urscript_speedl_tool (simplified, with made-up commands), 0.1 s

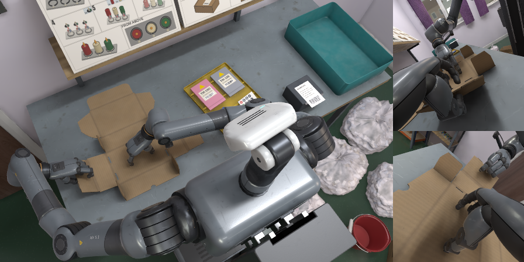R -193 1171 462, -1 100 -1, -88 -1 -47, 51, tips 16 -1 124, 28 90 126, 6 44 73, -13 41 64. L -384 1134 361, 42 91 0, -82 37 -43, 10, tips 17 -29 107, 26 -67 109, 6 -44 75, -13 -40 67. Base. Camera 1189, 2 90 44, 100 -3 0

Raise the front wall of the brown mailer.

right: speedl(in_tool([0.000, 0.000, 0.000, 0.00, 0.00, 0.00]), a=5)
right: rq_move(117)
right: set_thumb([0.000, 0.000, 0.000])
right: set_index([0.000, 0.000, 0.000])
right: set_middle([0.000, 0.000, 0.000])
right: set_ring([0.000, 0.000, 0.000])
left: speedl(in_tool([0.111, 0.067, 0.028, 0.07, -0.20, 0.00]), a=5)
left: rq_move(224)
left: set_thumb([-0.001, 0.015, 0.002])
left: set_index([0.000, 0.000, 0.000])
left: set_middle([0.000, 0.000, 0.000])
left: set_ring([0.000, 0.000, 0.000])
set_base([0.000, 0.000, 0.00])
